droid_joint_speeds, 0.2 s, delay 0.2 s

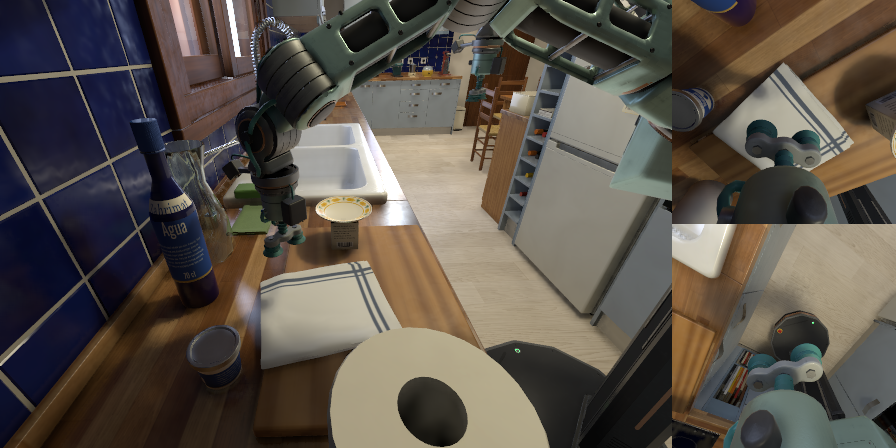R joints 139 -3 64 94 57 -48 9, 457 39 287, 0 0 -100, 0 -100 0, 40. L joints 122 28 -49 69 -43 -45 -16, 492 658 126, 0 -1 -100, 0 -100 1, 40. Torso joints 740. Camera 135 896 410, 61 -62 -50, -72 -69 -2

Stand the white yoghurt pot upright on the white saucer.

[0.00, -0.01, 0.00, -0.01, 0.00, 0.00, 0.00, 0.00, -0.31, 0.74, 0.47, -1.08, 0.08, -0.60, -0.10, 0.00, 0.000]
